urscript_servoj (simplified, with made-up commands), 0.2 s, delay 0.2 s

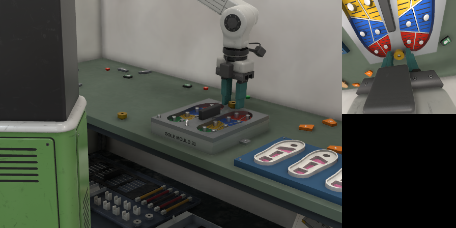R joints 25 73 115 85 -73 -64 108, 473 -424 62, 0 0 -100, 72 70 0, 37. Torso joints 468. Base. Camera -972 -242 531, 94 -1 -33, 0 -100 1
servoj([0.4344, 1.2752, 2.0110, 1.4869, -1.2778, -1.1253, 1.8852])
rq_move(155)
set_torso([0.468])
set_base([0.000, 0.000, 0.0000])

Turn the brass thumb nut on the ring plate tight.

servoj([0.3952, 1.1967, 1.9223, 1.4874, -1.2014, -1.2152, 0.9669])
set_base([0.000, 0.000, 0.0003])
